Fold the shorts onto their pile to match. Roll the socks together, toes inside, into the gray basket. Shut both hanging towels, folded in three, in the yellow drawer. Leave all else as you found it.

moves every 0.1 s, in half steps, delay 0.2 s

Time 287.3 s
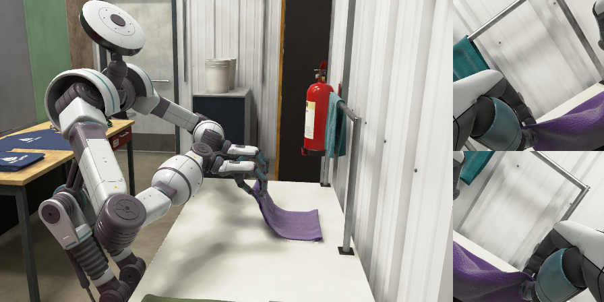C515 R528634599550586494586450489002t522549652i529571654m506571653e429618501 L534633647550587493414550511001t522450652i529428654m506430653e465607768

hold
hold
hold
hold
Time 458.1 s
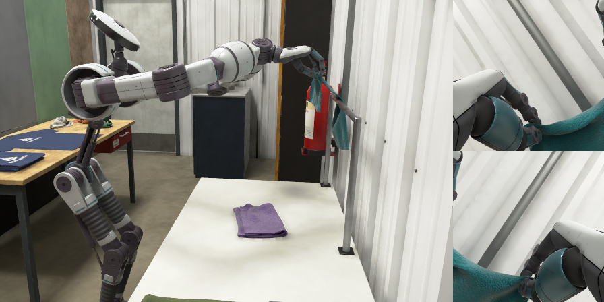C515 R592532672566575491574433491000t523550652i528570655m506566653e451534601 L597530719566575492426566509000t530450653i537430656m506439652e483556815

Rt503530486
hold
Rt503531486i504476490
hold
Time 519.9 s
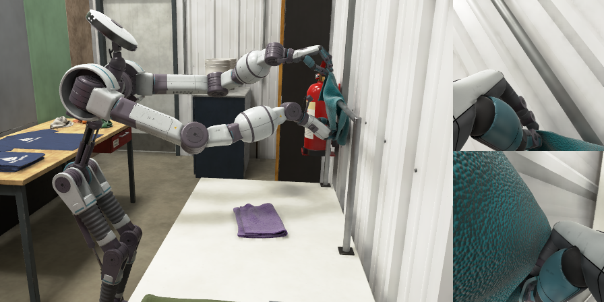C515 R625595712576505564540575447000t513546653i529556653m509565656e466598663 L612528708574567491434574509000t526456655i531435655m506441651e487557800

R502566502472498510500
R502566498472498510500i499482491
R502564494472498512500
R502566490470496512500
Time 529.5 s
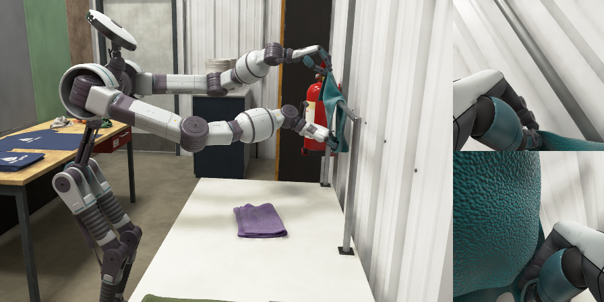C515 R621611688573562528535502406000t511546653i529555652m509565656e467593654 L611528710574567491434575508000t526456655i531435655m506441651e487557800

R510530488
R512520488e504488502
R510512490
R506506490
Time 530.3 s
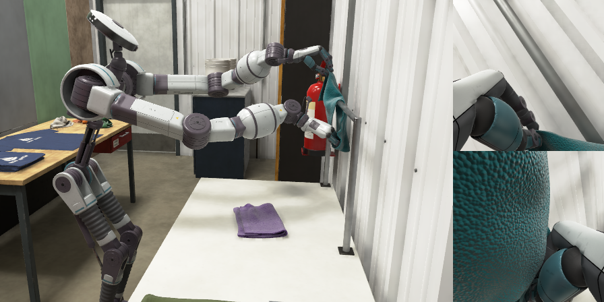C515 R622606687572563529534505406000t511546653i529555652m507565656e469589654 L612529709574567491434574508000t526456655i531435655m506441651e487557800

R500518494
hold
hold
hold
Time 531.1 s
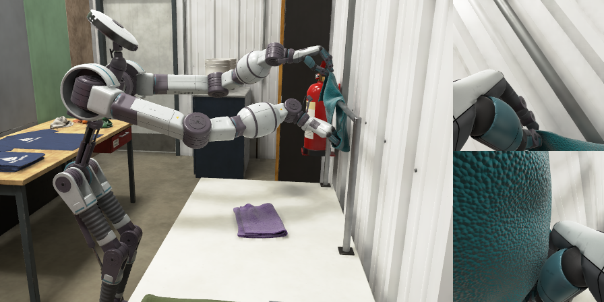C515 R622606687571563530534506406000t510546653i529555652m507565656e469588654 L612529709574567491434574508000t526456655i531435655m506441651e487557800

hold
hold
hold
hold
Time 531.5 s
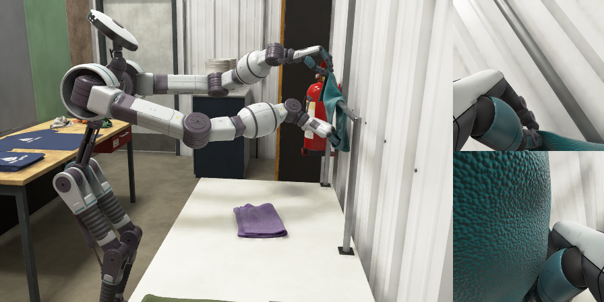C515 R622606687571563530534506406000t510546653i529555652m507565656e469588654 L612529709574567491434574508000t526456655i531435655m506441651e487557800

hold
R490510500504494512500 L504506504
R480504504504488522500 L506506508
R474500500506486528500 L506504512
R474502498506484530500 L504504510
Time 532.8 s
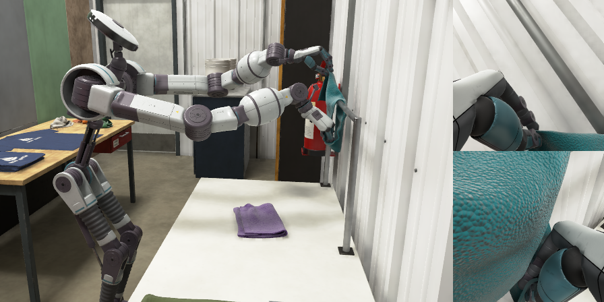C515 R611602689535580549548529417000t510546653i529555652m507565656e471579651 L614529716574567491434574508000t526456655i531435655m506441651e486557805

R480494496512486530500 L506502520
R480494496512486528500 L506504518
R482494498512488524500 L504502514
R486496496512490520500 L502502510
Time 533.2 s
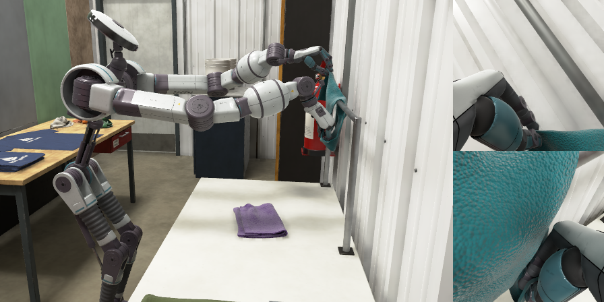C515 R607599689515580558550544425000t510546653i529555652m507565657e473568655 L615529720574567491434574508000t526456655i531435655m506441651e485557808

R486498498510492518500 L500500508
R486502498506494514500e503412560 L500500508
Re499446540 L502500510
R490508500 L502502508
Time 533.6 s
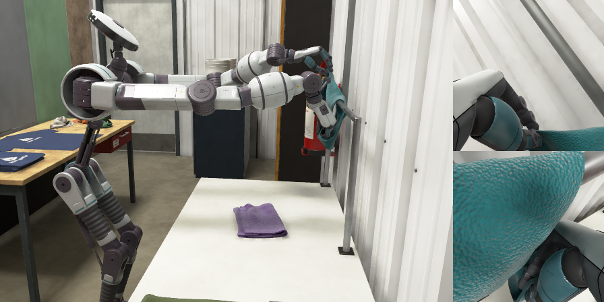C515 R604596688501577564549556433000t510546653i529555652m507566657e475553664 L615530723574567491434574509000t526456655i531435655m506441651e485557809

hold
hold
hold
hold
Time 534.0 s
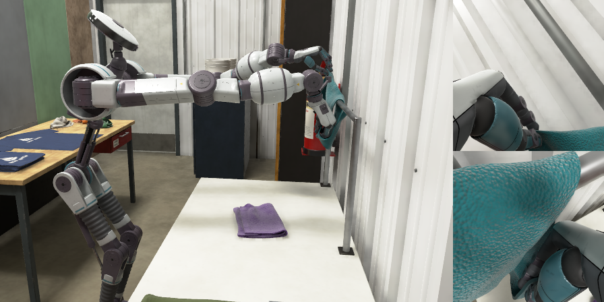C515 R603595689498576565548557434000t510546653i529555652m507566657e475547668 L615530724574567491433574508000t526456655i531435655m506441651e484557810

hold
hold
L498500502
Re500496506 L496498504
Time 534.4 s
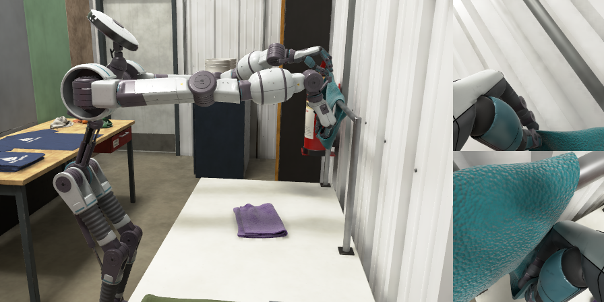C515 R603595689498576565548557434000t510546653i529555652m507566657e475547668 L615530724574567491434574508000t526456655i531435655m506441651e484557810

L494496504
L492494504
hold
hold
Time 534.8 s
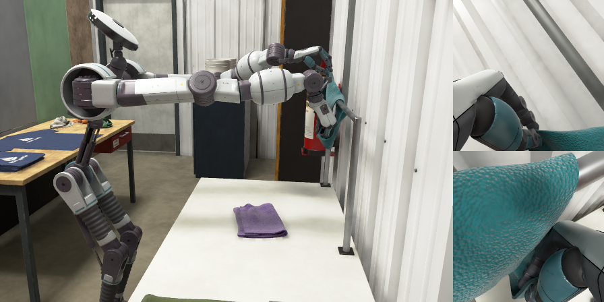C515 R604595688498576565548557434000t510546653i529555652m507566657e475546669 L615529724574567491434574509000t526456655i531435655m506441651e484557811

hold
hold
R490512500502498506500 L500498500
hold
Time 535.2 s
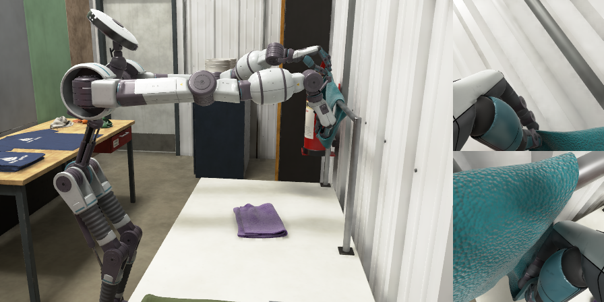C515 R603595689498576565548557434000t510546653i529555652m507566657e475547668 L614529725574567491433574508000t526456655i531435655m506441651e484557811

hold
R492512500502500506500
hold
R494512498
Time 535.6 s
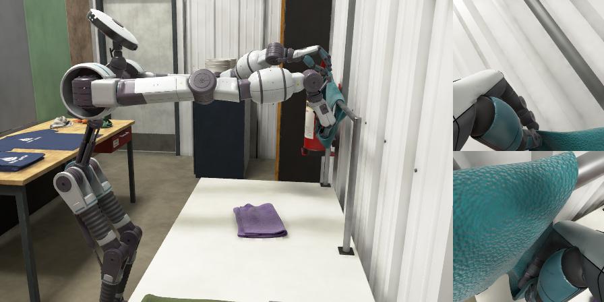C515 R603595689497576565549558434000t510546653i529555652m507566657e475545669 L614529725574567491434574508000t526456655i531435655m506441651e484557811

Re502506500
hold
hold
hold
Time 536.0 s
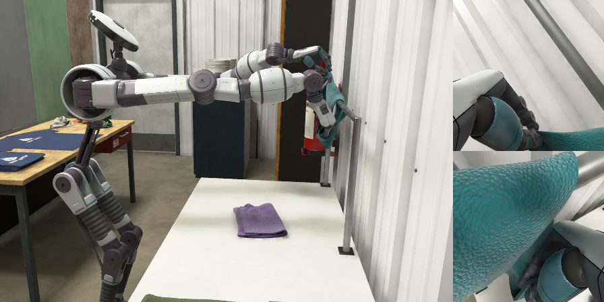C515 R603596688497576565548558434000t510546653i529555652m507566657e476546669 L614530725573568491433574508000t526456655i531435655m506441651e484558811

hold
hold
Re498488512
R492512500e496478520 L498500500e496496502
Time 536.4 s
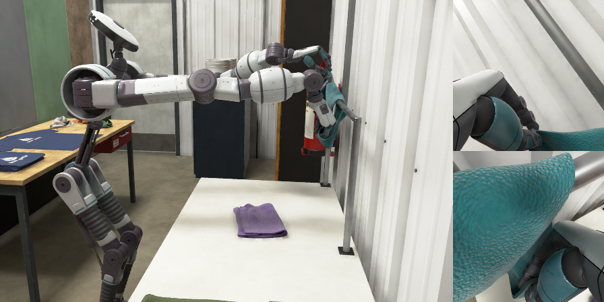C515 R603595689497576565548558434000t510546653i529555652m507566657e475545670 L614529725574567491434574508000t526456655i531435655m506441651e484558811

R490510502e496478520 Le496494504 B501500500
Re496488514 L496496502
Re500500506 B502500500
R494514498 L500502500
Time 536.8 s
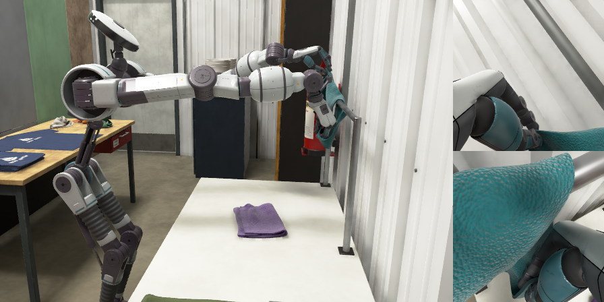C515 R603595689497576565548558434000t510546653i529555652m507566657e475541673 L614529725574567491434574508000t526456655i531435655m506441651e484557812

hold
hold
hold
hold
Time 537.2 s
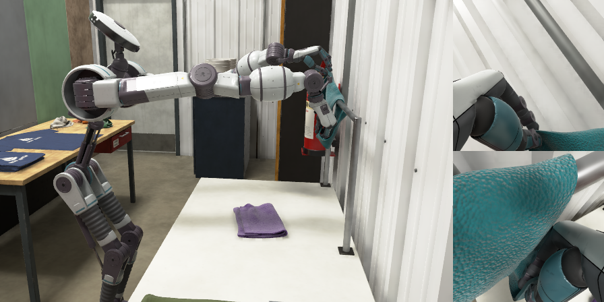C515 R603596688497576565548558434000t510546653i529555652m507566657e476540674 L615529725574567491433574508000t526456655i531435655m506441651e485557812

hold
hold
R500500500500500500500
R500500500
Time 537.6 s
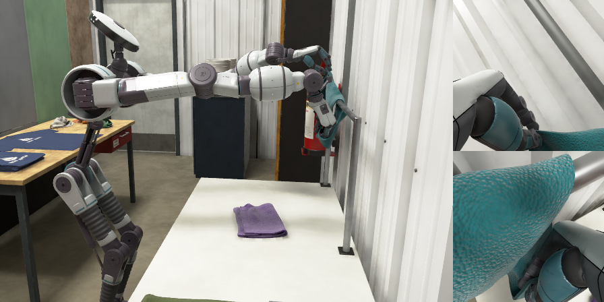C515 R603595688497576565548558434000t510546653i529555652m507566657e476540674 L614529725574567491434574508000t526456655i531435655m506441651e485557812

hold
hold
hold
hold
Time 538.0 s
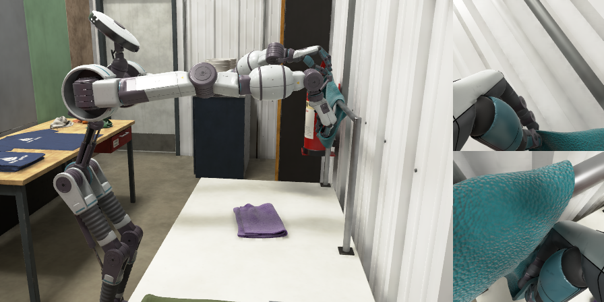C515 R604595688498576565549557434000t510546653i529555652m507566657e475539674 L614529725574567491433574508000t526456655i531435655m506441651e485557812

hold
hold
hold
hold
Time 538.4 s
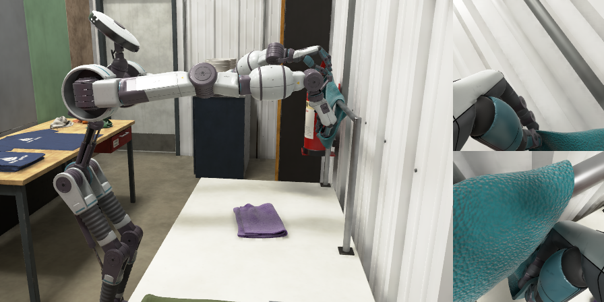C515 R604595688498576565549557434000t510546653i529555652m507566657e475539674 L614529725574567491433574508000t526456655i531435655m506441651e485557812

hold
hold
hold
hold
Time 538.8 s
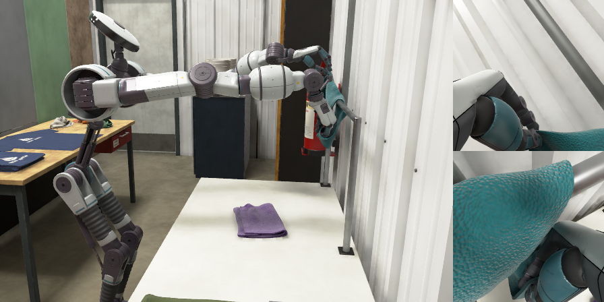C515 R604595688498576565549557434000t510546653i529555652m507566657e475539674 L614529725574567491433574508000t526456655i531435655m506441651e485557812

hold
hold
hold
hold
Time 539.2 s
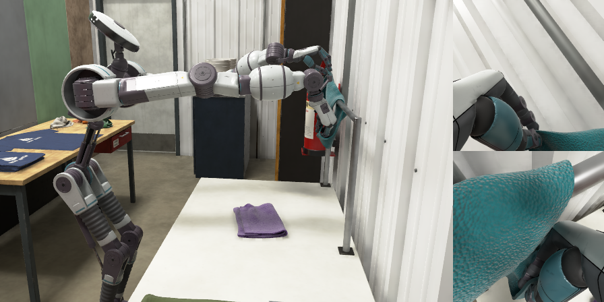C515 R604595688498576565549557434000t510546653i529555652m507566657e475539674 L614529725574567491433574508000t526456655i531435655m506441651e485557812

hold
hold
hold
hold
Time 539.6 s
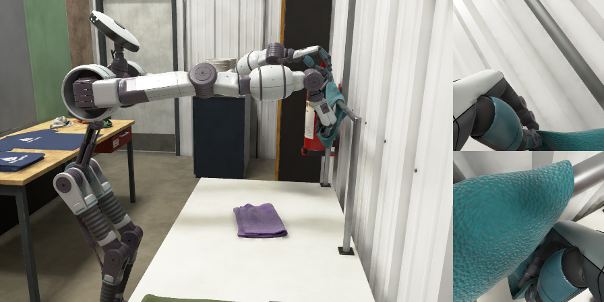C515 R604595688498576565549557434000t510546653i529555652m507566657e475539674 L614529725574567491433574508000t526456655i531435655m506441651e485557812

hold
hold
hold
hold
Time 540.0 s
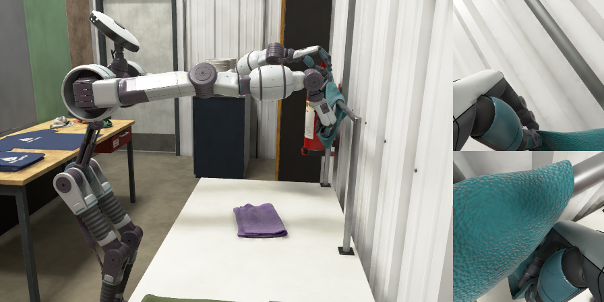C515 R604595688498576565549557434000t510546653i529555652m507566657e475539674 L614529725574567491433574508000t526456655i531435655m506441651e485557812

hold
hold
hold
hold
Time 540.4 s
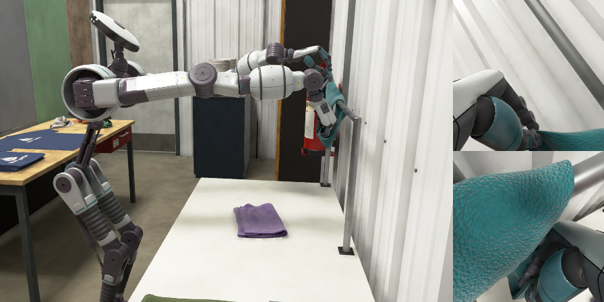C515 R604595688498576565549557434000t510546653i529555652m507566657e475539674 L614529725574567491433574508000t526456655i531435655m506441651e485557812

hold
R496506500
R498506500500500502500
R502508498498502500500
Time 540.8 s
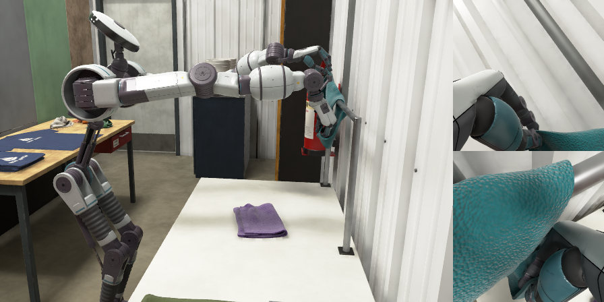C515 R604595688498576565549557434000t510546653i529555652m507566657e475539674 L614529725574567491433574508000t526456655i531435655m506441651e485557812

R508508498498502498500e502532480
R510506498496502496500e504550468
R510510496496504496500e505560460
R510504498496506494500e500558464
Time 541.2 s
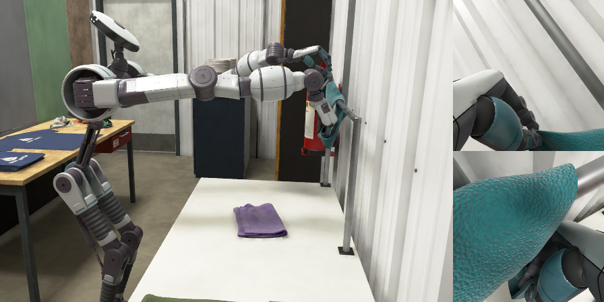C515 R605595688500577563549555432000t510546653i529555652m507566657e476542672 L614529725574567491434574508000t526456655i531435655m506441651e485557812

R504510498496506494500e499566458
R502504500496506492500
R498508500494506490500
R494508502494506490500
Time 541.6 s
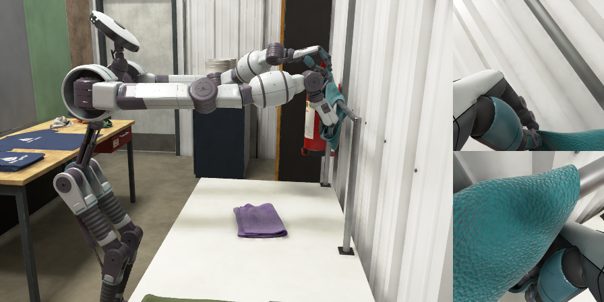C515 R608595688507579560548550428000t510546653i529555652m507566657e476554665 L614529725574567491434574508000t526456655i531435655m506441651e485557812

R488508502496504490500
R486506504496504492500
R484508504498504492500
R484506504498504494500
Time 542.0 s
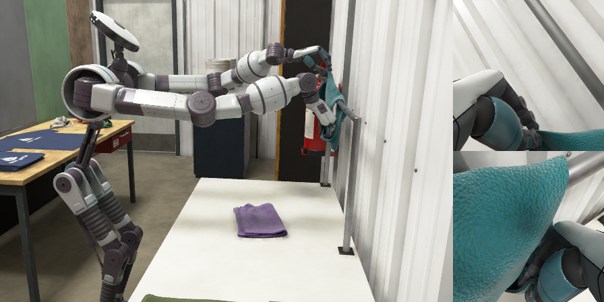C515 R607596688515581557549544425000t510546653i529555652m507566657e475567657 L614529725574567491433574508000t526456655i531435655m506441651e485557812

R484508502498502496500
R488506502
hold
hold
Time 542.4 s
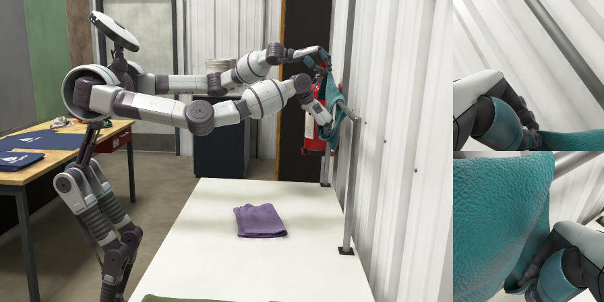C515 R605597689521581554549539422000t510546653i529555652m507566657e473575651 L614529725574567491433574508000t526456655i531435655m506441651e485557812

hold
R494506498
R492506498 L496498500 B501500500
R488506498 L492498502 B503500500
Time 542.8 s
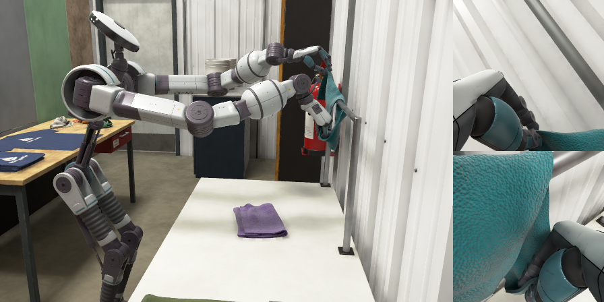C515 R605597689521581555550539423000t510546653i529555652m507566657e472576651 L614529725574567491433574508000t526456655i531435655m506441651e485557812

R484506500 L488500502 B506500500
R480508502 L486502502 B508500500
R478510502 L482502504 B510500500
R474508500 L478500506 B512500500
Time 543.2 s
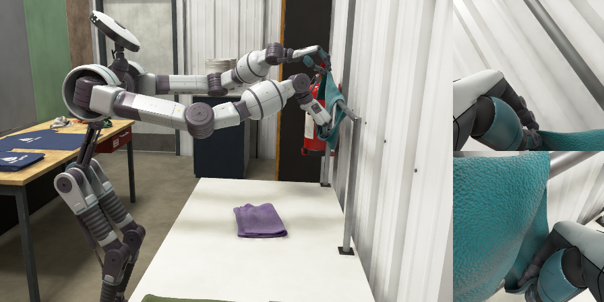C515 R604596689521581555550539422000t510546653i529555652m507566657e473577649 L614529725574567491434574508000t526456655i531435655m506441651e485558813

R468506500 L474498506 B514500500
R466506502 L470500504 B515500500
R464508504 L468502504 B516500500
R464506502 L468500504e492500522 B517500500
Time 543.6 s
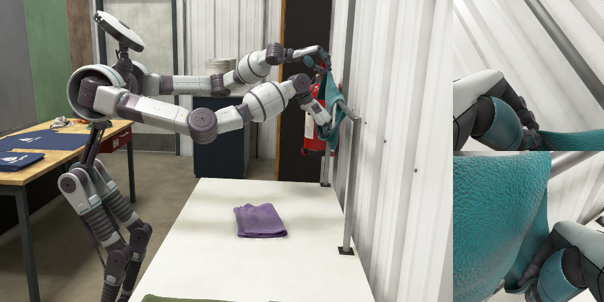C515 R605597689521581554549539422000t510546653i529555652m507566657e476581645 L614529725574567491434574508000t526456655i531435655m506441651e489559815

R462508501 L468498506e492498522 B517500500
R462506502 L466498504e492500522 B517500500
R460506503 L466500504e492504520 B517500500
R462506501 L466498506e492502520 B516500500
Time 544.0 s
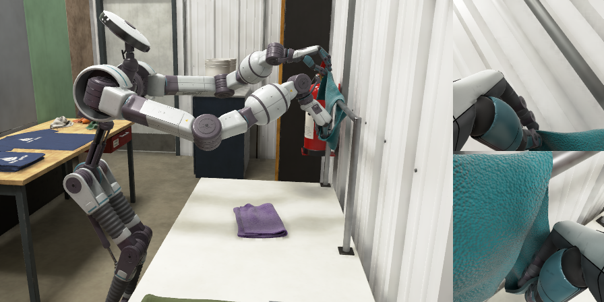C515 R605597690521581555550539422000t510546653i529555652m507566657e480587640 L614529725574567491434574508000t526456655i531435655m506441651e494560819

R464504502 L470498504 B515500500
R466506502 L472500504 B514500500
R468504502 L474498504 B513500500
R474506500 L478498504 B511500500
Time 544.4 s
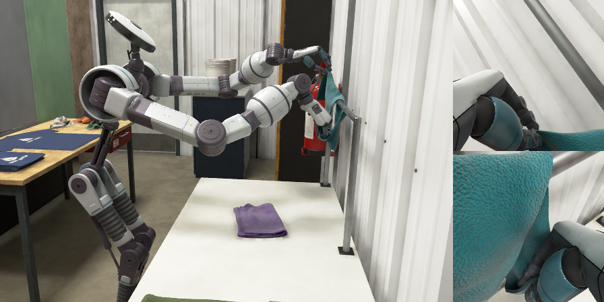C515 R605597689521581555550539422000t510546653i529555652m507566657e484591636 L614529725574567491434574508000t526456655i531435655m506441651e499561822

R478506500 L482500504 B509500500
R480506500 L486498502 B507500500
R484504500 L490498502 B504500500
L494498500
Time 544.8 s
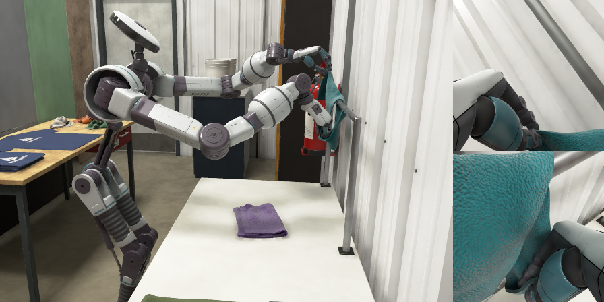C515 R605597689521581555550539423000t510546653i529555652m507566657e487594633 L614529725574567491434574508000t526456655i531435655m506441651e502562823

R492506498
hold
hold
hold
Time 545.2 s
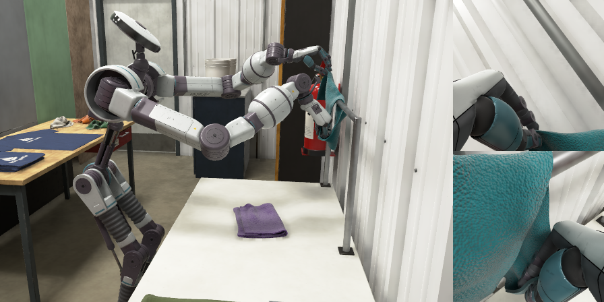C515 R605597689521581555549539423000t510546653i529555652m507566657e488595633 L614529725574567491434574508000t526456655i531435655m506441651e503562824

R502500500500500500500
R500500500
R496500500502500504500
R494500498504496510500
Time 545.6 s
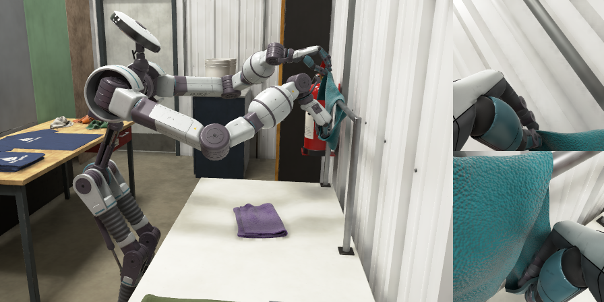C515 R605596690521581555550539423000t510546653i529555652m507566657e488595633 L614529724574567491433574508000t526456655i531435655m506441651e503562824

R494496496508492518500e510466494
R494494494512488526500e514446490
R494490490516488530500e518434492
R492488492518486532500e522434502
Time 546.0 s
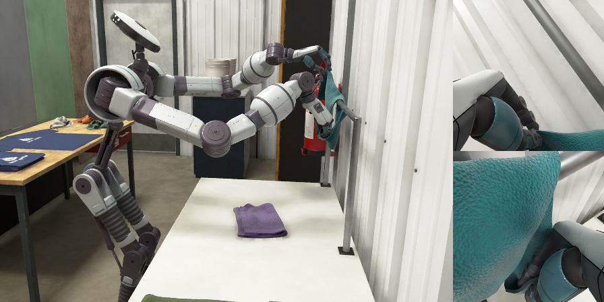C515 R605595690513580558549546426000t510546653i529555652m507566657e489592633 L614529725574567491434574508000t526456655i531435655m506441651e503562823

R492488494516486532500e520434506
R492490498514488528500e516438508
R492494498510490522500e512448506
R494496496506494512500
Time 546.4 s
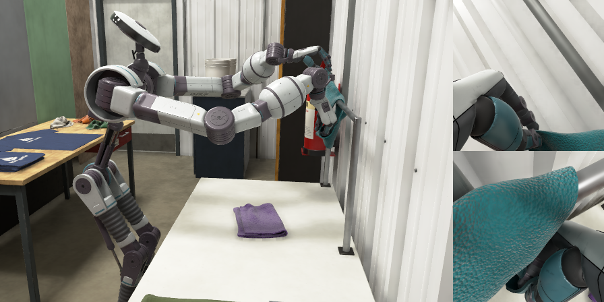C515 R603593689491574567544563436000t510546653i529555652m507566657e493579633 L614529724574567491433574508000t526456655i531435655m506441651e503562823

hold
R494502498
hold
hold
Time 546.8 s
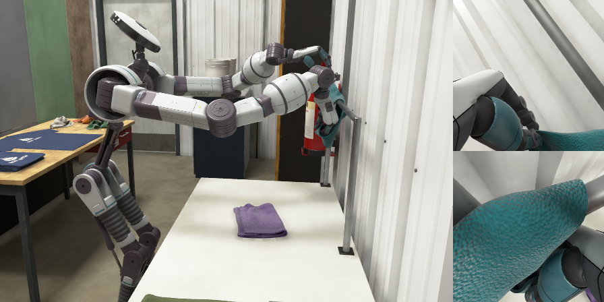C515 R603591689485571569542568440000t510546653i529555652m507566657e495571634 L614529725574567491433574508000t526456655i531435655m506441651e503562824

R490508498
R486516498
R484520496
R482520498
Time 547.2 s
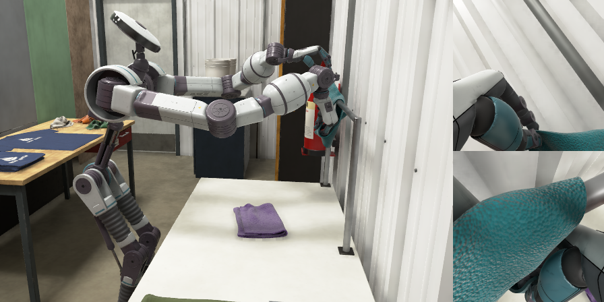C515 R602592689485571569542568440000t510546653i529555652m507566657e495572634 L614529725574567491433574508000t526456655i531435655m506441651e503562824

hold
R488514500
hold
hold
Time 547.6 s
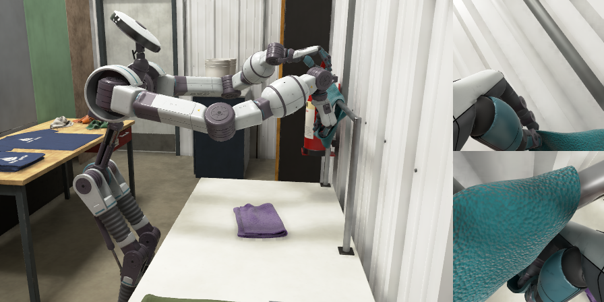C515 R601593688485571569543567440000t511546653i529555652m508566657e493574632 L614529725574567491433574508000t526456655i531435655m506441651e503562824

hold
R484518500
R480524500
R476528498
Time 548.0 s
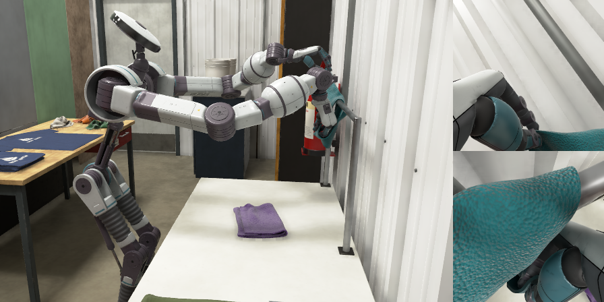C515 R601593688485571569543567440000t511546653i529555652m508566657e493574632 L614529725574567491433574508000t526456655i531435655m506441651e503562824

R476528498
R478528500
hold
hold
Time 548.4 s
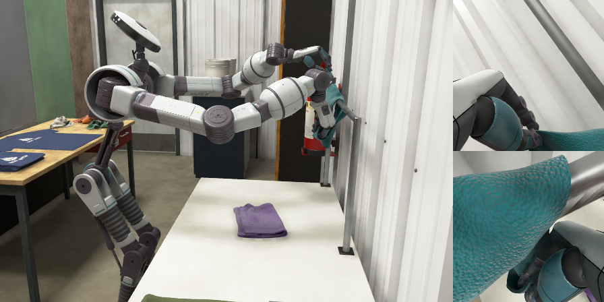C515 R600595688486571569544567440000t511546653i529554652m508565657e492577630 L614529725574567491433574508000t526456655i531435655m506441651e503562824

hold
R478530502
R474536500
R470540500
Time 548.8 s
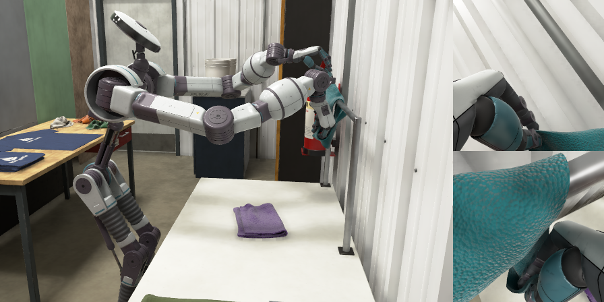C515 R600595688486571569544566440000t511546653i529554652m508565657e492577629 L614529725574567491433574508000t526456655i531435655m506441651e503562824

R468542502
R470540502
hold
hold
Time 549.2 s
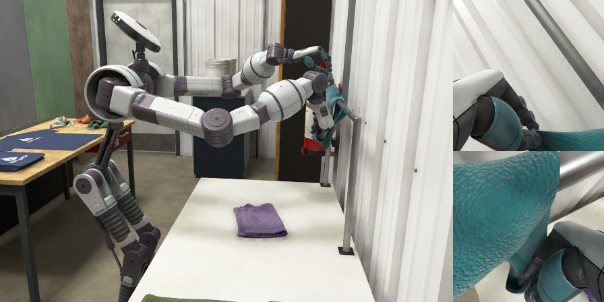C515 R599597687487572569545566440000t511546653i529554652m509565657e491579628 L614529725573567491433574508000t526456655i531435655m506441651e503562824

hold
hold
L500482508
L504470516
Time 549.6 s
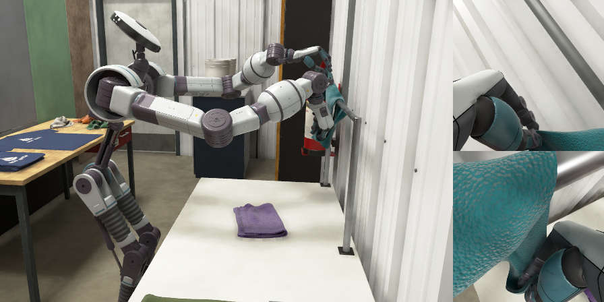C515 R598596687488572569545566440000t511546653i529554652m509565657e491580627 L614530725573567491433574508000t526456655i531435655m506441651e503562824

L506460522
L504464520
L500472514
hold
